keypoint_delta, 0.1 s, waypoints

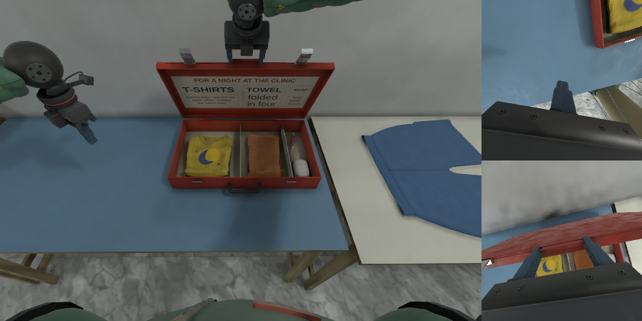R 16 291 635, 0 86 51, 100 0 0, 80. L -420 416 422, 0 100 0, 86 0 -50, 0. Base. Head 0 50. Camera 687, 0 77 64, 100 0 0

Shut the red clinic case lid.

R501518460508506490492505490 L500500501500500500500500500 B500500500 E499499
